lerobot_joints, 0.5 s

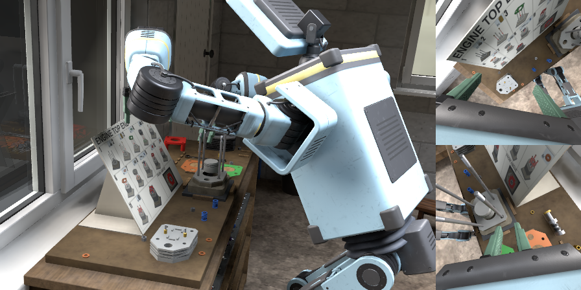R joints 112 35 -84 88 -71 70 -53, 546 -83 171, -11 52 -84, 98 19 -1, 26. L joints 148 64 -94 112 -71 104 20, 439 328 341, -1 0 -100, -51 -86 1, 110. Torso joints 361. Base. Camera -434 1259 665, 54 -79 -29, -81 -58 7
{"right_j1.pos": 111.9, "right_j2.pos": 35.0, "right_j3.pos": -84.3, "right_j4.pos": 88.1, "right_j5.pos": -71.3, "right_j6.pos": 70.2, "right_j7.pos": -52.6, "right_grip.pos": 23, "left_j1.pos": 147.7, "left_j2.pos": 63.5, "left_j3.pos": -94.3, "left_j4.pos": 111.7, "left_j5.pos": -70.6, "left_j6.pos": 104.2, "left_j7.pos": 19.5, "left_grip.pos": 100, "t1.pos": 360.9, "forward.pos": 0.0, "left.pos": 0.0, "turn_left.pos": 0.0}

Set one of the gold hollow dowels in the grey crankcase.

{"right_j1.pos": 101.1, "right_j2.pos": 33.4, "right_j3.pos": -86.1, "right_j4.pos": 85.4, "right_j5.pos": -84.9, "right_j6.pos": 41.5, "right_j7.pos": -29.7, "right_grip.pos": 23, "left_j1.pos": 147.7, "left_j2.pos": 63.6, "left_j3.pos": -94.3, "left_j4.pos": 111.7, "left_j5.pos": -70.6, "left_j6.pos": 104.2, "left_j7.pos": 19.5, "left_grip.pos": 100, "t1.pos": 360.9, "forward.pos": 0.1, "left.pos": 0.0, "turn_left.pos": 0.0}
